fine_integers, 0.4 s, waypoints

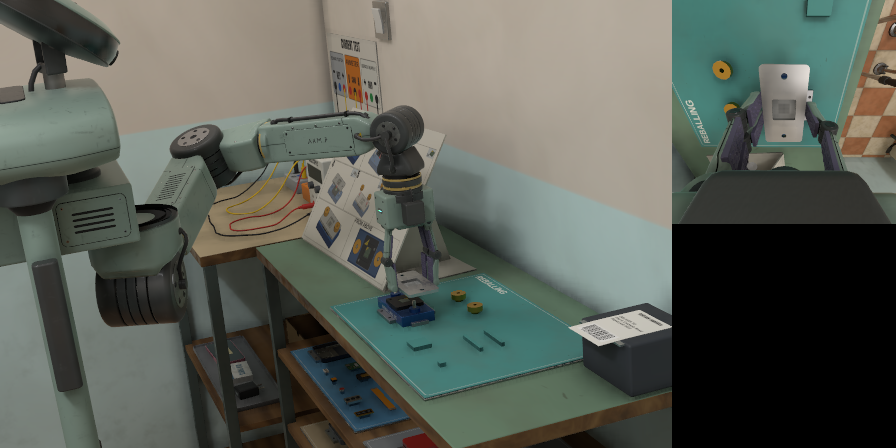R 663 71 77, 0 0 -100, -100 -1 0, 54. Camera 111 -1446 638, 26 92 -27, 95 -30 -11
66276,7136,7677,-22335,22048,-59,5352

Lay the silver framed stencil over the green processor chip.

65687,9048,6658,-22335,22055,30,4955
